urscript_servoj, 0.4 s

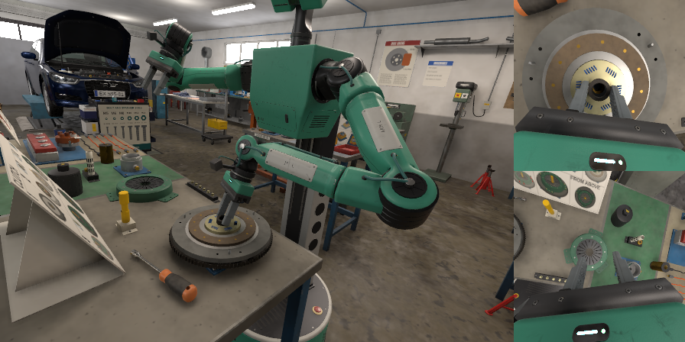R joints 77 56 -55 133 -108 103 32, 508 -248 394, 49 0 -87, 50 -82 28, 45. L joints 37 50 -68 131 34 -86 -117, 440 182 81, 34 -6 -94, -17 -98 0, 37. Torso joints 731. Base. Camera 765 729 445, -58 -74 -33, -80 59 9
servoj([1.3504, 0.9842, -0.9595, 2.3140, -1.8826, 1.7975, 0.5652]) # right
rq_move(150) # right
servoj([0.6469, 0.8644, -1.1803, 2.2844, 0.5956, -1.4974, -2.0488]) # left
rq_move(170) # left
set_torso([0.731])
set_base([0.000, 0.000, 0.0000])

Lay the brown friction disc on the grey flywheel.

servoj([1.3498, 0.9837, -0.9601, 2.3128, -1.8834, 1.7969, 0.5644]) # right
servoj([0.6452, 0.8661, -1.1823, 2.2861, 0.5860, -1.4958, -2.0477]) # left
rq_move(125) # left
